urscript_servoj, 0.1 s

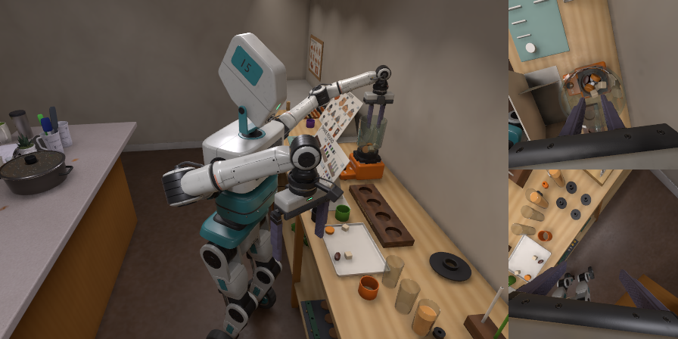R joints 146 52 -121 84 -60 108 -127, 430 -359 361, 0 0 -100, -42 -91 0, 128. L joints 143 71 -125 54 -86 112 -81, 383 644 297, 0 -1 -100, 86 50 0, 37. Torso joints 389. Base. Camera 651 -913 932, -46 73 -51, 85 52 -2
servoj([2.5421, 0.9096, -2.1137, 1.4716, -1.0466, 1.8933, -2.2218]) # right
rq_move(0) # right
servoj([2.5004, 1.2313, -2.1856, 0.9463, -1.5023, 1.9562, -1.4076]) # left
rq_move(181) # left
set_torso([0.389])
set_base([0.000, 0.000, 0.0000])

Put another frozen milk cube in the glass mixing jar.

servoj([2.5424, 0.9090, -2.1134, 1.4695, -1.0461, 1.8945, -2.2230]) # right
servoj([2.5368, 1.1057, -2.2211, 0.8472, -1.4428, 2.0127, -1.3859]) # left
set_base([0.000, 0.000, 0.0002])
